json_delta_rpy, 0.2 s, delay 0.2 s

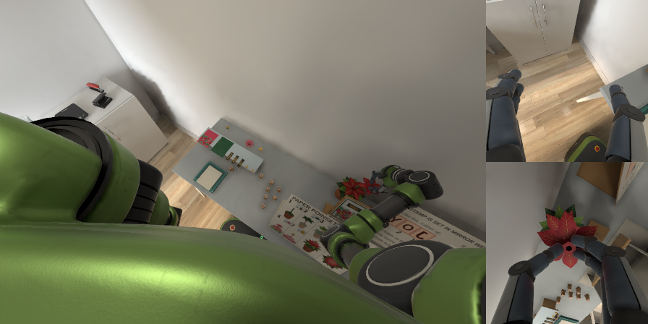R 498 -510 264, 2 -5 -100, -97 -24 -1, 12, tips 0 -14 144, 12 14 146, -12 16 146. L 162 689 270, 53 46 -71, 68 -73 3, 126, tips 0 75 145, 12 -74 147, -12 -74 147. Base. Camera 91 18 1013, 41 12 -90, 29 -96 0

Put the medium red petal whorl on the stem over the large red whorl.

{"right": {"position": {"x": -0.3, "y": 0.9, "z": -4.9}, "rotation": {"roll": 0.3, "pitch": 0.2, "yaw": -0.1}, "grip": 0.00}}
